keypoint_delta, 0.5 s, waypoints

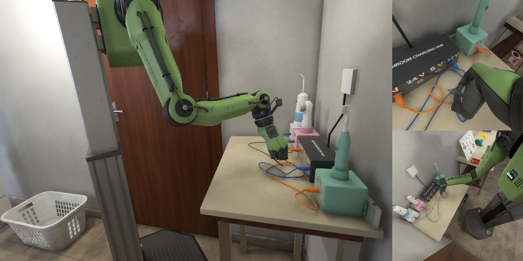R 278 318 676, 19 89 41, 19 38 -90, 2, tips 17 34 107, 19 56 109, 6 44 66, -10 42 59. Base. Camera 373, -2 27 96, 100 9 0

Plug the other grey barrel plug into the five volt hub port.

R490537499580471488565473499t500505498i501494497m500500499r500500499 B500500500
